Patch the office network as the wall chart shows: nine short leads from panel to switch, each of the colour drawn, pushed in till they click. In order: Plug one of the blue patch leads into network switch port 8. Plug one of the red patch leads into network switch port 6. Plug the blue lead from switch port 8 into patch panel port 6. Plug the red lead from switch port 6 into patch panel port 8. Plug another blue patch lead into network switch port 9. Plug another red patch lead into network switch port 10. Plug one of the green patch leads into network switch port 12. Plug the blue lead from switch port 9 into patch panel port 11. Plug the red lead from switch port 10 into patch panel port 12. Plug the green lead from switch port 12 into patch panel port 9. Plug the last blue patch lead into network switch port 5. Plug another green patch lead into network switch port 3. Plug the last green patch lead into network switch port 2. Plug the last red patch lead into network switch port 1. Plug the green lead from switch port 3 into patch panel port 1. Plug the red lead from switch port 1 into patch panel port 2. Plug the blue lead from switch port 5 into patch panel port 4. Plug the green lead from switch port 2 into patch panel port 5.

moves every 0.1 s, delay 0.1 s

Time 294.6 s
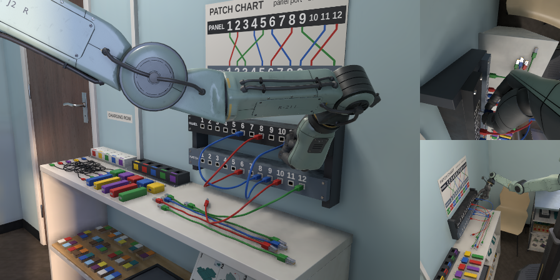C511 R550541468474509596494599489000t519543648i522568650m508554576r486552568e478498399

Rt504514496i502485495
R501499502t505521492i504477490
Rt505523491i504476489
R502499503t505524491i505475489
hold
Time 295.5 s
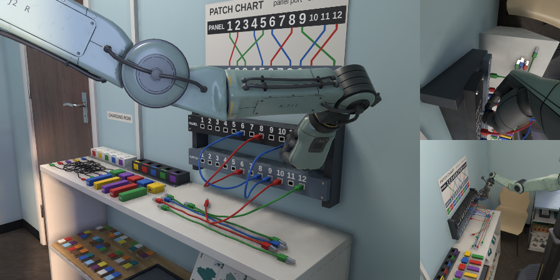C511 R551541469474509596494599489000t518544648i522567650m508554576r486552568e479497400

Rt507523491i505475489
hold
hold
R501500502t504512497i502487496
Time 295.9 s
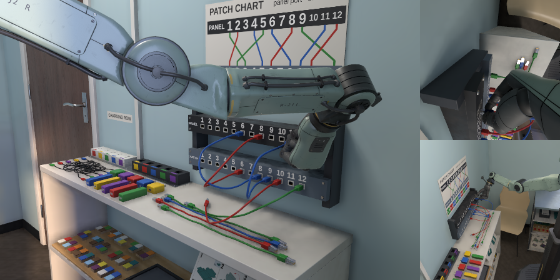C511 R551541469474509596494599489000t518544648i522567650m508554576r486552568e479496400

R500500500t499500500i500499500
R498500498t500499500i500501500
R495500496
R493500492499500499500t500500499i500501499
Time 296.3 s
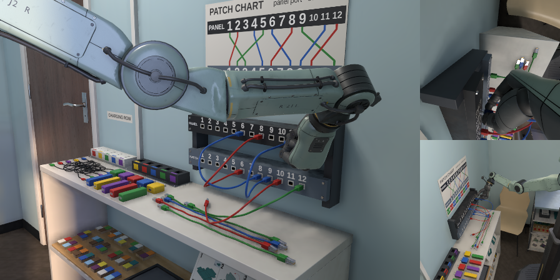C511 R550541468474509596494599489001t518541648i522569651m508554576r486552568e479498399

R491499491497501497500
R493498494493502493500t500496500i499505500m500500501r500500501
R495498499490503489500t501492500i499509500m500500502r500498505
R497497502489503487500t501493501i499507500m500499508r500497508
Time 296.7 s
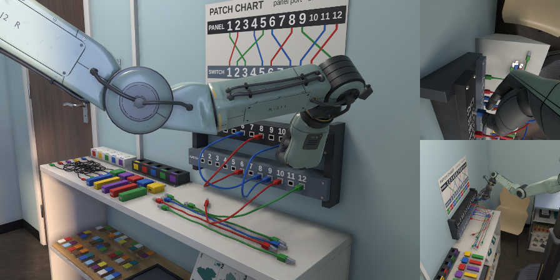C511 R548540465479521595504598479007t518538648i521574650m508554577r486551569e470510399

R497497502489503487500t501497501m500499505r500497508
R497497501487503485500m499499509r500499506
R496497501483505482500r500500504
R495496503481506480500t500501500m500500506
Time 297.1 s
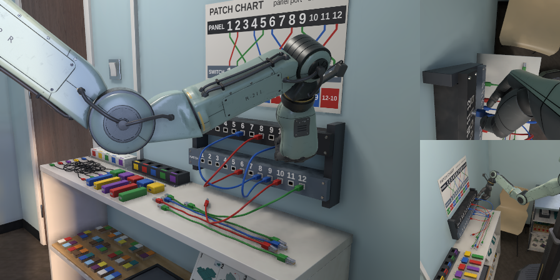C511 R547540465492545589524588458011t519535649i521578650m508552586r486549578e462518404

R495496505480506478500
R495497505480506478500m500500502
R495498505480506478500
R495499505480506478500
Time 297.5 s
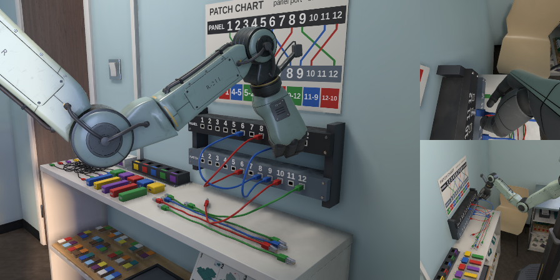C511 R546540466518568571544559433011t519535649i521578650m508552589r486549579e450525412

R495499505480506477500
R495500505480506477500
R495501505480506479500
R495501505481506480500
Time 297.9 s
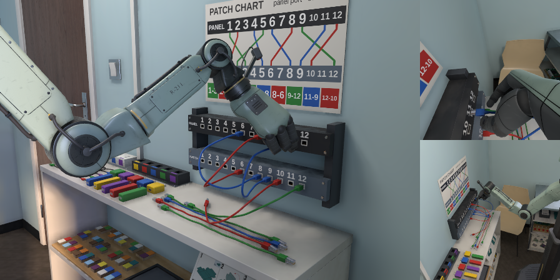C511 R545540467544575550551525418011t519535649i521578650m508552589r486549579e440530416

R496501504485504483500
R498501503492502491500
hold
hold
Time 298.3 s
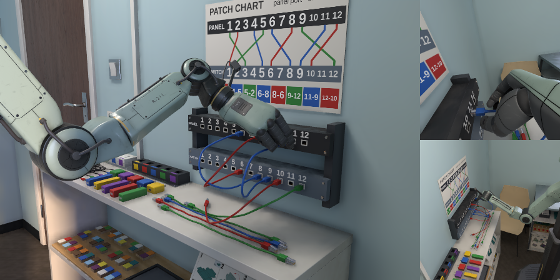C511 R544539467560572534549500413011t519535649i521578650m508552589r486549579e433533420

hold
R500501500
Rt500501500
Rt500505500i500496500
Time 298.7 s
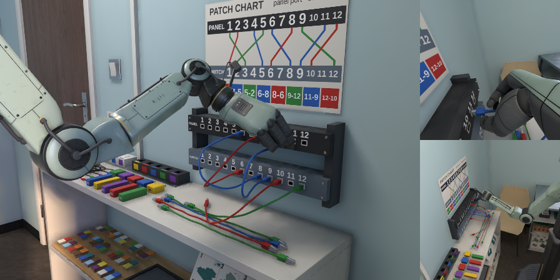C511 R545540467560572534549501413011t519535649i521578650m508552589r486549579e433533420

Rt500505500
Rt500505500i500496500
Rt500505500i500495500
Rt500505500
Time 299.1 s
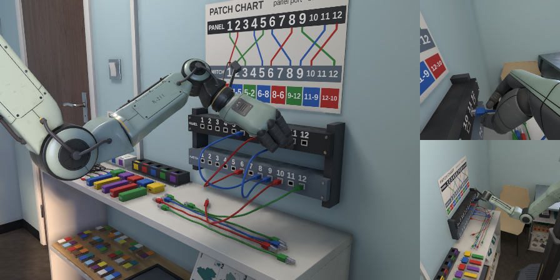C511 R545540467560572534549501413004t519540649i521574650m508552589r486549579e433533420

Rt500499500i501495500
Rt500498500i501495500
Rt500504499i500497499
Rt502517495i502488495m500500497r500500498
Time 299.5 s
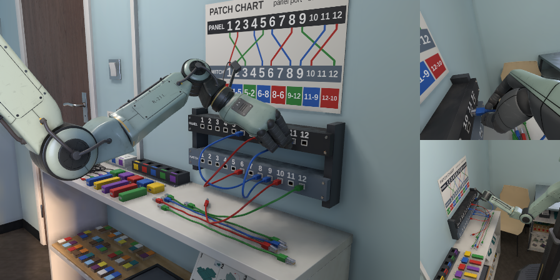C511 R545540467560572534549501413000t519541649i522568650m508552589r486549579e433533420

Rt502522493i503483493m500500496r500500496
Rt502521493
Rm500500496r500500497
R502499501i503484494m500500496r500500497
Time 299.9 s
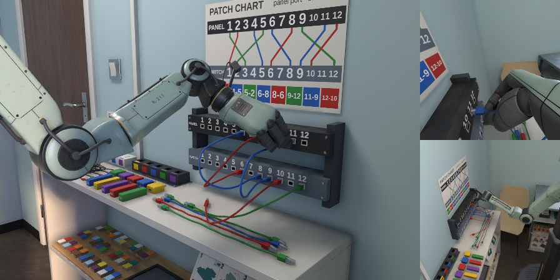C511 R544540467560572534549501413000t517547648i522566649m508552585r486549575e433533420

R503500503t504516494i502485494m500500496r500500497
R505500505t505519493i503481492m500500496r500501497
R508500508t506523491i504477490m500500496r500501497
R510500510t507526489i505473488r500501497
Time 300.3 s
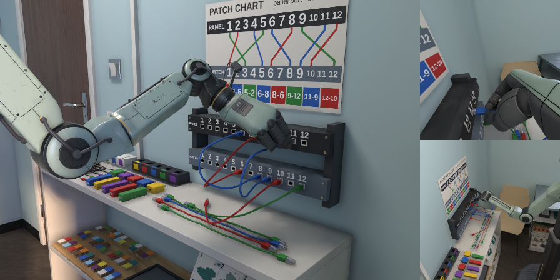C511 R545540468560573534549501413000t515549647i522567649m508553580r486550571e434532420

R511500512t508529487i506470485m500500497r500501497
R512501513t509532484i507466482m500501497r500501497
R512501513t510533484i508464481r500501498
R513501513m500501499r500501499
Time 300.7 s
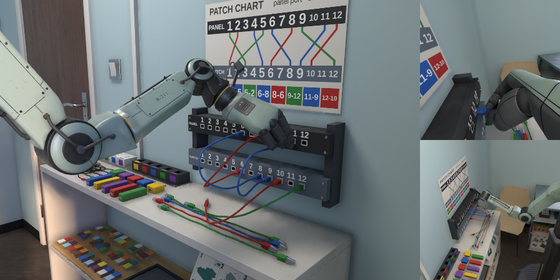C511 R546540469560573533548501412000t514551646i522567649m508553576r486551568e435530422

hold
hold
R506500507500499499500t510530485i507466482
R501500501500499500500t509515493i504480491m500499503r500498504
